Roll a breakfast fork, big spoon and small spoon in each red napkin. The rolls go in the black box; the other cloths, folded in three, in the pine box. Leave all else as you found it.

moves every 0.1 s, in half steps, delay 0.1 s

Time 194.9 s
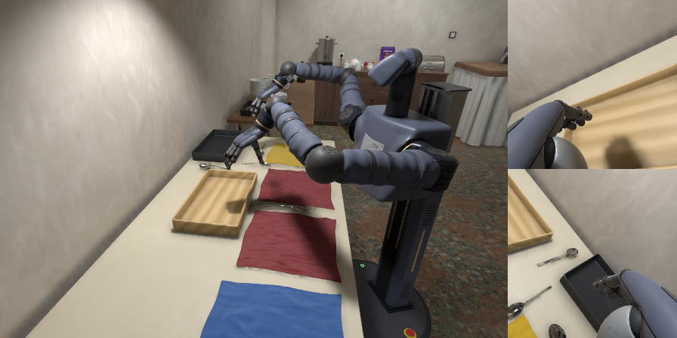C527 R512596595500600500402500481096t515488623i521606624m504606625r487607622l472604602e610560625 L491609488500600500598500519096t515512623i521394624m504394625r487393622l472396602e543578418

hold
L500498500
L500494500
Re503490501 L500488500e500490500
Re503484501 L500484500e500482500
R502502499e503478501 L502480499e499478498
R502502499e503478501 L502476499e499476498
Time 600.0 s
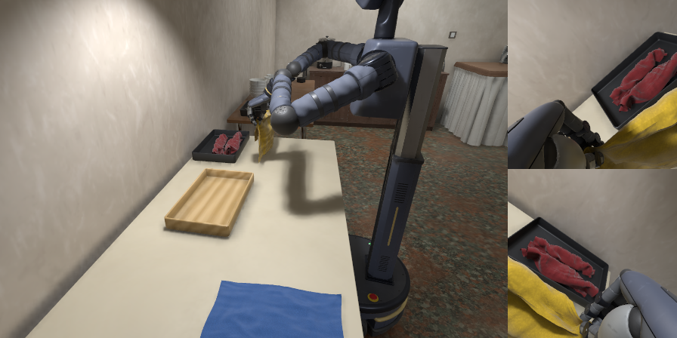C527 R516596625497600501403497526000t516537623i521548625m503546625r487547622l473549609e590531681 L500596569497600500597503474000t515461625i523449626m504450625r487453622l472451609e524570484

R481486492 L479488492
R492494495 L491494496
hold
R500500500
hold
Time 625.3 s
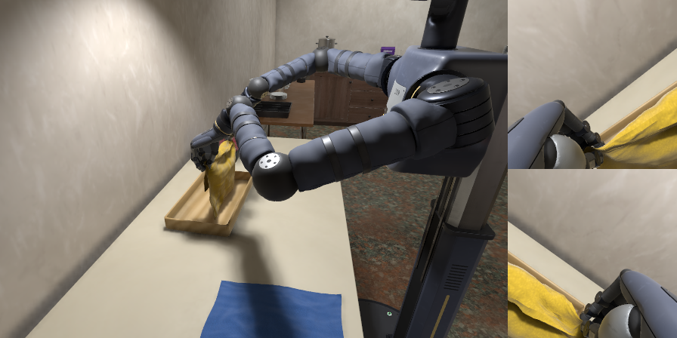C527 R474597519494600501402494520000t515539623i522549625m502546625r487547622l473549609e565532560 L462599462494600501598506480000t514460624i523449626m504450625r487453622l472451609e511566380

R512498497 L512498497
R506500499 L506500499
hold
hold
hold
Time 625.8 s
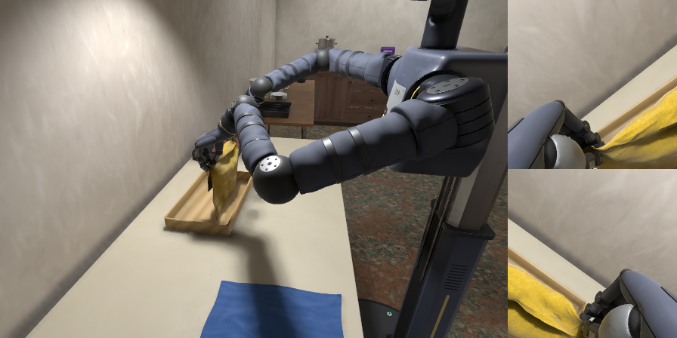C527 R477597519494600501402494520000t515539623i522549625m502546625r487547622l473549609e567532561 L465599462494600501598506480000t514460624i523449626m504450625r487453622l472451609e512567378

hold
hold
hold
hold
hold
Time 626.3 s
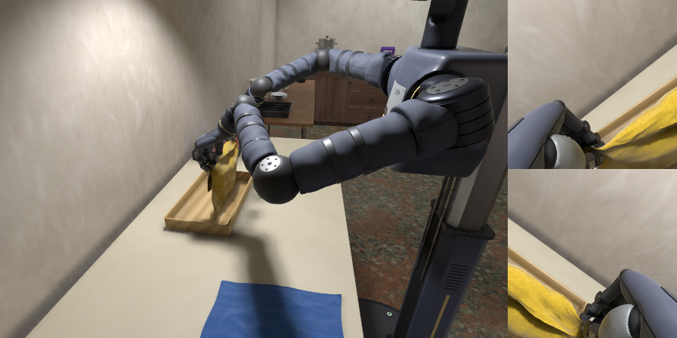C527 R477597519494600501402494520000t515539623i522549625m502546625r487547622l473549609e567532561 L465599462494600501598506480000t514460624i523449626m504450625r487453622l472451609e512567378

hold
hold
hold
hold
hold
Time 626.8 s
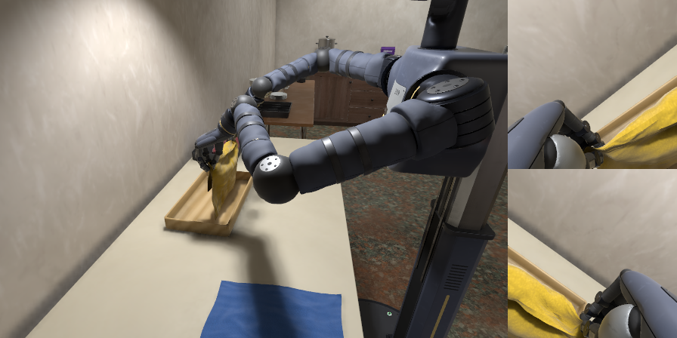C527 R477597519494600501402494520000t515539623i522549625m502546625r487547622l473549609e567532561 L465599462494600501598506480000t514460624i523449626m504450625r487453622l472451609e512567378

hold
hold
hold
R497502499 L497502499
R496504500 L496504500
R491508501 L491510501
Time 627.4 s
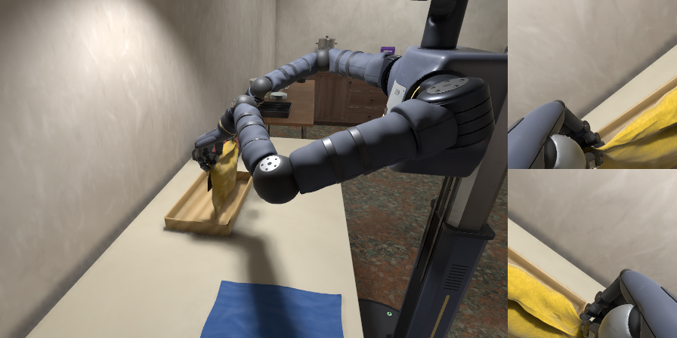C527 R476597519494600501402494520000t515539623i522549625m502546625r487547622l473549609e566532561 L465599462494600501598506480000t514460624i523449626m504450625r487453622l472451609e512567378

R488512503 L487514501
R485514502 L485516502
R483514503 L485514502
R480514502 L483514503
R479512503 L480514505
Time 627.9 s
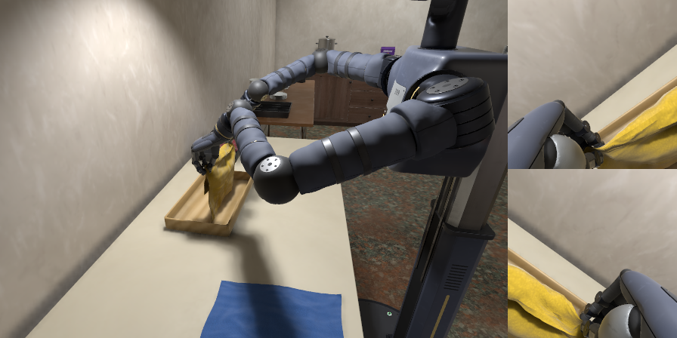C527 R473601519494600501402494520000t515539623i522549625m502546625r487547622l473549609e564534560 L462602462494600501598506480000t514460624i523449626m504450625r487453622l472451609e512568380

R477510505 L477514505
R477512505 L477512505
R478512506 L477512505
R477512505e484502489 L477512505
R475512506501500502500e481500488 L477514505501500502500
